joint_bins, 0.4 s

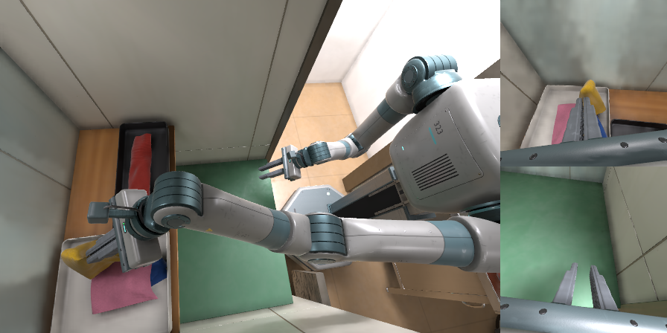R joints -5 2 -21 131 -18 -88 21, 509 -150 911, 66 -6 -75, -9 -100 0, 26. L joints 78 -9 -8 49 -14 -83 23, 961 142 1301, 72 17 -68, 24 -97 1, 3. Torso joints 848. Base. Camera 723 210 1850, -16 -38 -91, -98 14 12

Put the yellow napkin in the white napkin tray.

128 128 128 128 128 128 128 51 116 133 132 144 132 127 124 0 128 128 128 128
